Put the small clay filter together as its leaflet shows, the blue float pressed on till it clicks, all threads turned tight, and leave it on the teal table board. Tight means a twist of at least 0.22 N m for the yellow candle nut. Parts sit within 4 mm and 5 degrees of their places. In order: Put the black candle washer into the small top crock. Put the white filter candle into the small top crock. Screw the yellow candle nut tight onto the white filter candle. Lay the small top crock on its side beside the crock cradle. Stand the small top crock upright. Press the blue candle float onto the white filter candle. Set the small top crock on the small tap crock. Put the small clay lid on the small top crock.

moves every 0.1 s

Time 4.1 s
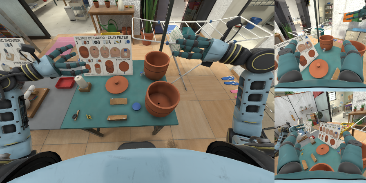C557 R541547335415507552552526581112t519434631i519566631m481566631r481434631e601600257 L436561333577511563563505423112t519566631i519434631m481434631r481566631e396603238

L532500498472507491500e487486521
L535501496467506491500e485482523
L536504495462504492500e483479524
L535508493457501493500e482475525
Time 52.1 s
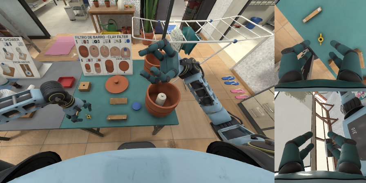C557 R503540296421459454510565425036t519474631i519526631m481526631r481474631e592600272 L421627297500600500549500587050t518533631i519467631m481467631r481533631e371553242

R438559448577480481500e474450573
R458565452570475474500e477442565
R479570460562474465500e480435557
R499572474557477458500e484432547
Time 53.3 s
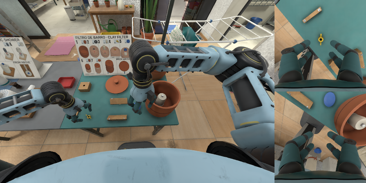C557 R506591294507599490581500559036t519474631i519526631m481526631r481474631e577547305 L421628297500600500549500587050t518533631i519467631m481467631r481533631e372553242

R530494533527503480500e494463497
R524492526522502484500e495471497
R518492519516502488500e496477497
R512494512510501492500e497485498
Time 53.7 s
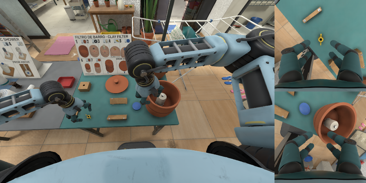C557 R514588304527595515580470552036t519474631i519526631m481526631r481474631e576536304 L421627297500600500549500587050t518533631i519467631m481467631r481533631e372553241

R507496506e498493499
R504498502503500498500
hold
hold
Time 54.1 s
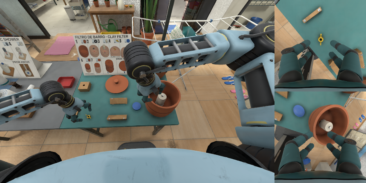C557 R516587306530593519579464550036t519474631i519526631m481526631r481474631e576534304 L421627297500600500549500587050t518533631i519467631m481467631r481533631e372553241

hold
hold
hold
R501513499e499495499 L501511500500501500500t500489500i500511500m500511500r500489500
R501526499e498492499 L500523501t500488500i500512500m500512500r500488500
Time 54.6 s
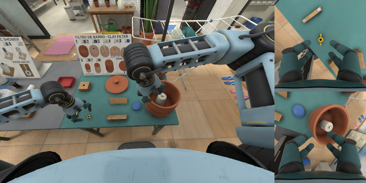C557 R516589306531593519579464550036t519474631i519526631m481526631r481474631e575534304 L421628297500600500550500587041t518528631i519471631m481470632r481529632e372553242

R501538498e495491499 L500534502t500489500i500511500m500512500r500488500
R501542498 L500537501500501500500t500493498i500512497m500513497r500487497e502506514
R502543498500500501500 L500534501t500498500i500503500m500504500r500497500
R502543498 L500528500t500492498i500513496m500513496r500487496
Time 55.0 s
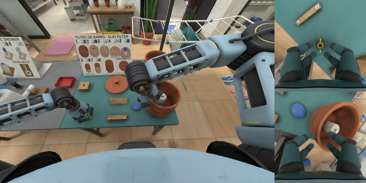C557 R516602306531593519579464550036t519474631i519526631m481526631r481474631e574533304 L421639298500600499551500586022t518520630i519482630m481482631r481518631e372556245

R502544499 L501518499t500501501i500498501m500498501r500502501
R501543498
R501537498
R501529498
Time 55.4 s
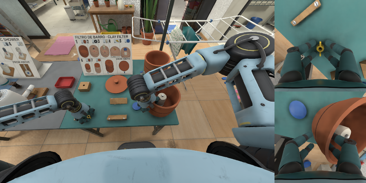C557 R516615305531593519579464550036t519474631i519526631m481526631r481474631e572540306 L421643298500600500551500586023t518520631i519481631m481481631r481519631e373557247

R501518499
hold
hold
hold
hold
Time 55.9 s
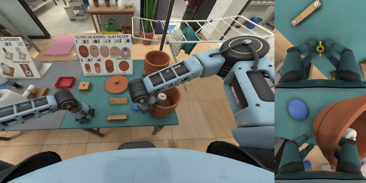C557 R516618306530593519579464550036t519474631i519526631m481526631r481474631e571542306 L421643298500600500551500586024t518520631i519480631m481480631r481520631e373557247

Rt500505500i500495500m500495500r500505500 Lt500495500i500505500m500505500r500495500
hold
Rt500506500i500495500m500495500r500505500 Lt500495500m500506500r500495500
Rt500506500i500495500m500495500r500505500 Lt500495500i500505500m500506500r500494500
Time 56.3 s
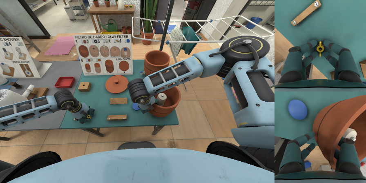C557 R516618306530593519579464550027t519479631i519522631m481522631r481478631e571542306 L421643298500600500551500586015t518516631i519484631m481485631r481515631e373557247

Rt500506500i500495500m500495500r500505500 Lt500495500i500505500m500506500r500495500
Rt500506500i500495500m500495500r500505500 Lt500495500i500505500m500506500r500495500
Rt500506500i500495500m500495500r500505500 Lt500495500i500505500m500506500r500494500
Rt500506500i500495500m500495500r500505500 Lt500495500i500505500m500506500r500495500
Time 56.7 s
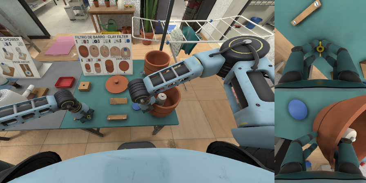C557 R516618306530593519579464550013t519487631i519516631m481516631r481484631e571542306 L421643298500600500551500586003t518509631i519490631m481491632r481509632e373557247

Rt500506500i500495500m500495500r500505500 Lt500495500i500505500m500503500r500497500
Rt500506500i500495500m500495500r500505500 Lt500499500i500501500m500503499r500497499
Rt500500499i500495500m500495500r500505500 Lt500490494i500517491m500518490r500481490
Ri500494500m500495500r500505500 Lt500480487i500531479m500532478r500467478
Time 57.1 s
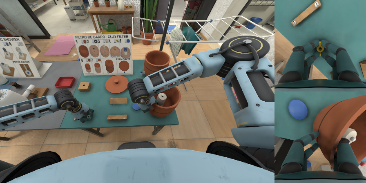C557 R516618306530593519579464550007t519489632i519512632m481512632r481489632e571542306 L421643298500600500551500586000t518507631i519492631m481493631r481508631e373557247

Rt500502499i500498500m500499500r500501500 Lt500474482i500538469m500540467r500460468
Rt500514495i500484492m500484492r500516492 Li500537471
Rt500524488i500470481m500470481r500531480 Lt500476484m500538468r500462469
Rt500530481i500461469m500461469r500540469
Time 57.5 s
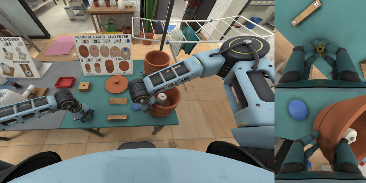C557 R516618305530594519579465550001t519492630i519509631m481509631r481492630e571542306 L421643298500600500551500586000t518506630i519493630m481494631r481507631e373557247

R501498499t500528482m500462470r500538471
R501489500 L501496499
R501477500500501500500t500527483r500536472 L501491499500499500500
R499463501500503501500 L500482500500496498500
R496451502499505503500 L500476500500491496500
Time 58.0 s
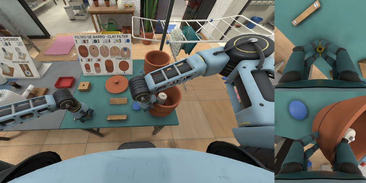C557 R516615305528594517580467550002t519491630i519509631m481509631r481491630e573540305 L420641297500600500550500587000t518506630i519493630m481494631r481507631e372556245

R493446504496507508500 L499477500499481492500
R490439506493508514500 L499482500498472488500
R487444509490509520500 L499488501497464484500
R484451511488509524500 L499491502496461483500
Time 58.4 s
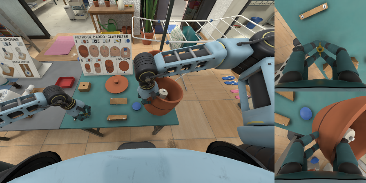C557 R513599307513599507588485545001t519492630i519509631m481509631r481491630e582537302 L420635298511599500527497596000t518506630i519493630m481494631r481507631e371554240

R483461511488510526500 L498492502494460482500
R481468510489510527500 L498493502492460482500
R481474509490511528500e522513490 L498493502489461482500
R480478508490510528500e521516490 L499493502488462482500
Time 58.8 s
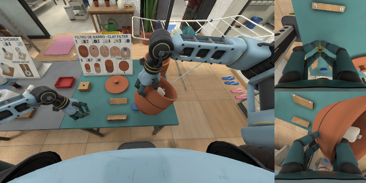C557 R507590310482598492591520535001t519492630i519509631m481509631r481491630e591541298 L420633299530595501484504599000t518506630i519493630m481494631r481507631e371552235

R481483507491510529500t499527484e522518488 L498493502486462482500
R481487506492510530500e522523487 L498494502484463482500
R480491504492511531500e520525486 L498494502482463481500
R477493501493510531500e518526486 L499494502481465481500
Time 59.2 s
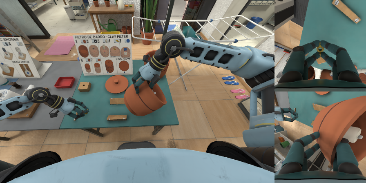C557 R499587312450585486582552522001t519493630i519510631m481510631r481492630e599548294 L420631300548588501449526582000t518506629i519493630m481494631r481507631e371551233

R472496499493510532500e515526487 L499494503479466481500t500477485
R466496496494509533500t500525485i500460469m500461470r500535474 L499494503478467482500
R464498496495509534500t500526483i500461469r500535472 L499494503476468482500
R463498495495509535500 L499495503474469482500
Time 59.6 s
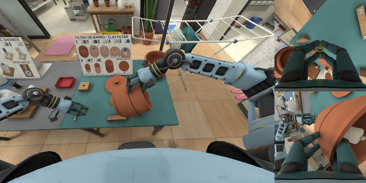C557 R489588312423562487561578510001t519494630i519511631m481511631r481494630e602558290 L420629302564577502433554550000t518506630i519493630m481494631r481507631e371552233

R466500495496508535500 L499495503473471481500
R468502495496508536500 L499495503471472481500
R472505495497507536500 L500494504470473481500
R475506496497507536500 L500494503469475481500
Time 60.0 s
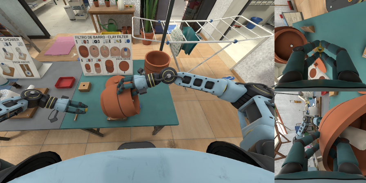C557 R477589311405530491529596502000t519494630i519511631m481510631r481494630e601573287 L420628303577563503437577509000t518506630i519493630m481494631r481507631e371553235

R486507497498505534500 L500494503468476481500
R496506498498504533500i500461471m500462471 L500494503467478481500
R506504499499503530500 L500495503466480481500
R511502499499503526500 L500495504465482481500
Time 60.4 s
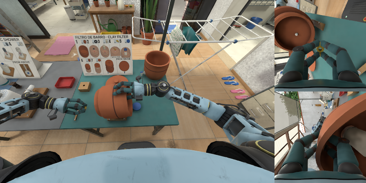C557 R474591310400496494496600500000t519494630i519510630m481509630r481493630e595595274 L420626304588547503456583466000t518506630i519493630m481494631r481507631e372555239

R512500499499502522500i500462473m500463473r500536471 L500495504464484481500
R511499499499501518500 L500495504463485481500
R507497498i500464475m500465475r500538469 L501495503463487481500
L501495503462489481500
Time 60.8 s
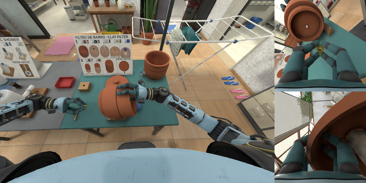C557 R478592311403478496478597499000t519492631i519509629m481508629r481491631e591604264 L419624306595530504481568429000t518506630i519493630m481494631r481507631e373559245

Ri500463474m500464474r500538470 L501494503462491481500e506512521
L500495503461492481500e507512522
L500494503461494481500
L501495503462496482500
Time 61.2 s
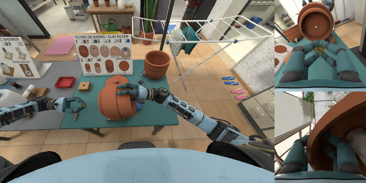C557 R478592311403476496476597499000t519492631i519509629m481508629r481491631e590605263 L419622307599511504500535406000t518506629i519493630m481494631r481507631e375562251

L501496502473498487500
L502497500484499492500t500477486i500537470m500539468
hold
hold
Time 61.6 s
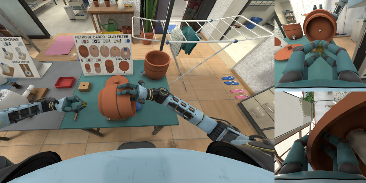C557 R478592311403476496476597499000t519492631i519509629m481508629r481491631e590605263 L419621308600500504504511401000t518506630i519493630m481494631r481507631e376565254

hold
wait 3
L502498498
L502498497
hold
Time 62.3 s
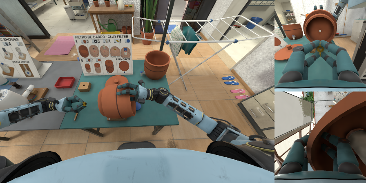C557 R478592311403476496476597499000t519492631i519509629m481508629r481491631e590605263 L420621308600500504504510401000t518506630i519493630m481494631r481507631e376565254

hold
hold
R497500498
R493503498
R490507498
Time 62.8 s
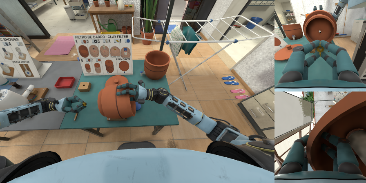C557 R477592311403476496476597499000t519492631i519509629m481508629r481491631e589605263 L420621308600500504504510401000t518506630i519493630m481494631r481507631e376565254

R489509497
R490510497
R493512498500500502500
R495511498
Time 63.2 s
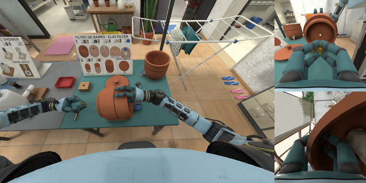C557 R474597310403476496476597499000t519492631i519509629m481508629r481491631e586607263 L420621308600500504504510401000t518506630i519493630m481494631r481507631e376565253

R498509498 Lt500478487m500539467
R499505498
hold
hold
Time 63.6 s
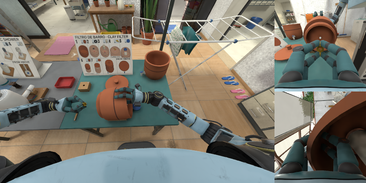C557 R473600311403475496475597499000t519492631i519508629m481508629r481491631e584608262 L420621308600500504504510401000t518506630i519493630m481494631r481507631e376565253

hold
R501502498t500522487i500471482m500472482r500531479
Rt500508496i500489495m500490495r500512494 L501499499
Rt500499500i500501500m500501500r500499500
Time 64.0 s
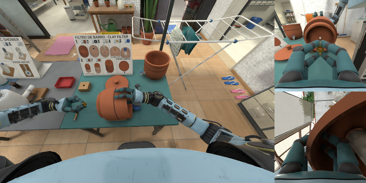C557 R473600311403475496475597499002t519490631i519508629m481508629r481490632e584609262 L420621308600500504504510401000t518506630i519493630m481494631r481507631e376565254

Rt500497500i500504501m500504501r500497500
Rt500496500i500506501m500505501r500496500
Rt500486499i500516501m500516501r500486499
Rt499487499i500519501m500519501r500488499
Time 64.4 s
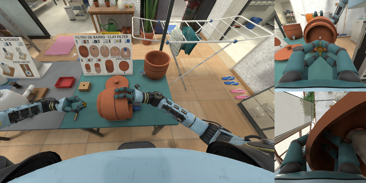C557 R473600311404474496474597499020t519482631i519518630m481517630r481482632e583609263 L420621308600500504504510401000t518506630i519493630m481494631r481507631e376565254

Rt499491499i500511501m500513501r500492499
Rt500498500i500502501m500503501
hold
hold
hold
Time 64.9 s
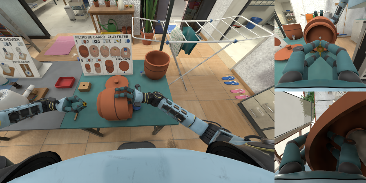C557 R473600311404474496474597499031t519477631i519524631m481524631r481477631e583609262 L420621308600500504504510401000t518506630i519493630m481494631r481507631e376565254

R503499499i500499500m500499500
R513497500
R525494500
R541492501500500498500
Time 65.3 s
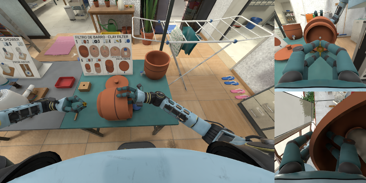C557 R477600311403474496474597499030t519477631i519523631m481523631r481477631e586608262 L420621308600500504504510401000t518506630i519493630m481494631r481507631e376565254

R552494501500500495500
R555504501501500487500
R551518501501500480500
R539535501501499475500e539466505
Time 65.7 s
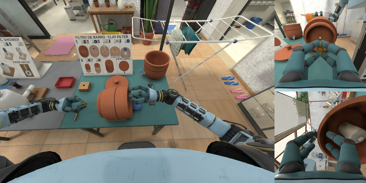C557 R491601312401485496485599499030t519477631i519523631m481523631r481477631e599601259 L420621308600500504504510401000t518506630i519493630m481494631r481507631e376565254

R525547501501499474500e526472510
R510551500501499477500
R498548500501500483500
R495534499501500489500
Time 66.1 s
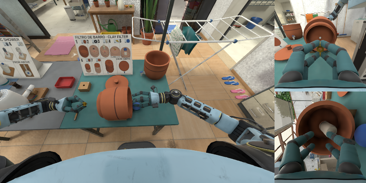C557 R496618312401511496511599500030t519477631i519523631m481523631r481477631e604595262 L420621308600500504504510401000t518506630i519493630m481494631r481507631e376565254

R496519499
hold
R500502499
hold
hold
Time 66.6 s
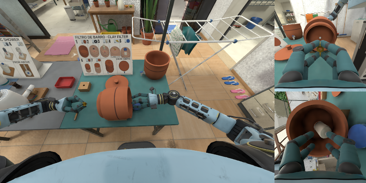C557 R495621312401515496515599501030t519477631i519523631m481523631r481477631e603595263 L420621308600500504504510401000t518506630i519493630m481494631r481507631e376565254

R501501498500500501500t500494500i500506500m500506500r500494500
R501503497500501502500t500482500i500518500m500518500r500482500
R500503497t500471500i500529500m500529500r500471500
R498502498500501502500i500525500r500475500
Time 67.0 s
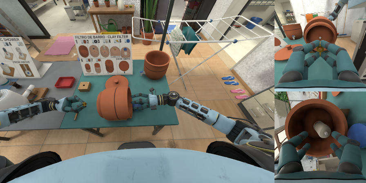C557 R495622311401513496513599500070t519456632i519542632m481542632r481458632e603596262 L420621308600500504504510401000t518506630i519493630m481494631r481507631e376565254

R496500499
R495500499 Lt500479488i500537469r500462468
R494500499
R493501499
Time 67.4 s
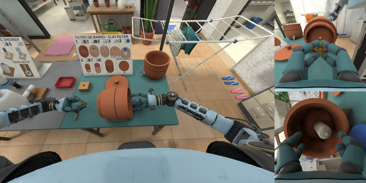C557 R493622311401512497512599500089t519447631i519552631m481552631r481448631e602597262 L420621308600500504504510401000t518506630i519493630m481494631r481507631e376565254

R492501499
R491501499
R490501499
R488501499
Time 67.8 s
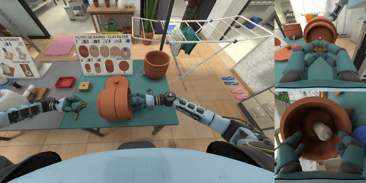C557 R490623311401512497512599500089t519447631i519553631m481552631r481447631e600598263 L420621308600500504504510401000t518506630i519493630m481494631r481507631e376565254

R485501498
R483501498
R481502498
R480502498
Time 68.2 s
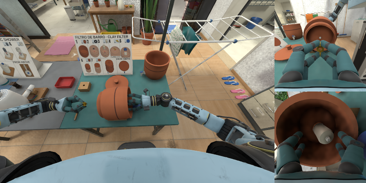C557 R484623311401512497512599500089t519447631i519553631m481552631r481447631e597600265 L420621308600500504504510401000t518506630i519493630m481494631r481507631e376565254

R480502499
R481502498
R484501498
R488501499
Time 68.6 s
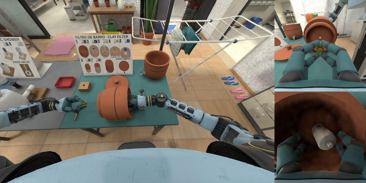C557 R478624311401512497512599500089t519447631i519553631m481552631r481447631e593602267 L420621308600500504504510401000t518506630i519493630m481494631r481507631e376565254

hold
hold
hold
hold
R500498499t500506500i500495500m500494500r500506500
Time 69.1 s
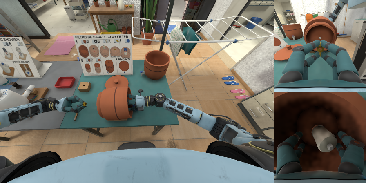C557 R477624311401512497512599500089t519447631i519553631m481552631r481447631e592602268 L420621308600500504504510401000t518506630i519493630m481494631r481507631e376565254

R500497499t500512500i500489500m500488500r500512500
R500496499i500489500m500488500
R501496499t500512500i500489500m500488500r500512500
R501496499t500512500i500501500m500502500r500512500
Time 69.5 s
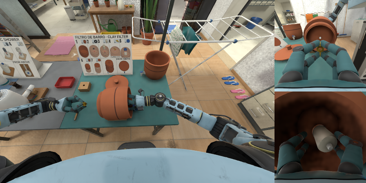C557 R477623311401513497513599500065t519461631i519542631m481541631r481460631e592602268 L420621308600500504504510401000t518506630i519493630m481494631r481507631e376565254

R501496499t500512500r500512500
R500496499t500501500i500495500m500495500r500503500
R500496499t500507498i500477497m500477497r500515497
R500496499t500517495i500460492m500459491r500529491
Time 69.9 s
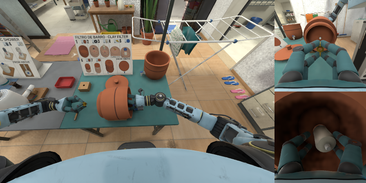C557 R477622311401513497513599500048t519470630i519534631m481533631r481472630e592601268 L420621308600500504504510401000t518506630i519493630m481494631r481507631e376565254

R501496499t500526491i500454484m500454483r500539483 Lm500539466
R501496499t500517494i500470488m500470488r500527488
Rt499496502i500503501m500505502r500494502
Rt499494503i500504502m500506502r500492502
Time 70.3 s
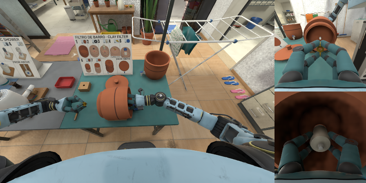C557 R477621311401513497513599500037t519474630i519527630m481526630r481475630e593601268 L420621308600500504504510401000t518506630i519493630m481494631r481507631e376565254

Rt499494503m500506502r500492502
Rm500505501
R500499499t500501500r500499501
Rr500502500
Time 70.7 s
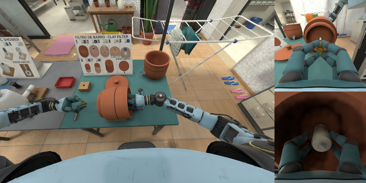C557 R477621311401513497513599500045t518470632i519531632m481532632r481469632e593601268 L420621308600500504504510401000t518506630i519493630m481494631r481507631e376565254

Rt500502499m500499500
Rt500507500m500501500r500507500
Rt500506500m500499500r500511500
Rt500503499i500494499m500495499r500504499
Rt500509496i500480494m500480495r500515494
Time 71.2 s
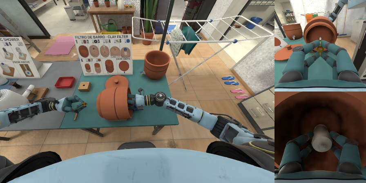C557 R476621311401513497513599500038t519476631i519531632m481532632r481477632e593601268 L420621308600500504504510401000t518506630i519493630m481494631r481507631e376565254

Rt500518493i500465487m500466488r500527487
Rt500522490i500461482m500462483r500535482
Rr500535482
Rt500522490m500464483r500535481
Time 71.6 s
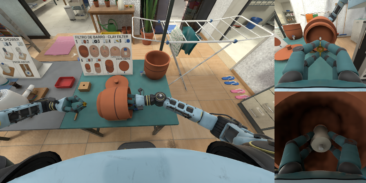C557 R476621311401513497513599500031t519479629i519526631m481527630r481478630e593601268 L420621308600500504504510401000t518506630i519493630m481494631r481507631e376565254

R500499499i500462482m500463483r500536481
Ri500461481m500462482
R499499499t499522491i500460480m500461481r500537480
R499499499t499522490i500460479r500537479
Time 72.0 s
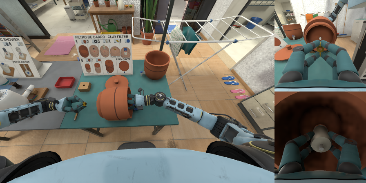C557 R476621311401513497513599500031t519479629i519526631m481527630r481478630e592601269 L420621308600500504504510401000t518506630i519493630m481494631r481507631e376565254

R499499499t499523490i500459479m500460480r500538479
hold
hold
L515505500500500497500
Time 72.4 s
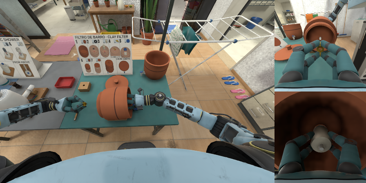C557 R476621311401513497513599500031t519479629i519526631m481527630r481478630e592601269 L420621308600500505504510401000t518506630i519493630m481494631r481507631e376565254

L530511501501501494500
L546516502501501491500
L553516503501501490500
L553512502500501492500
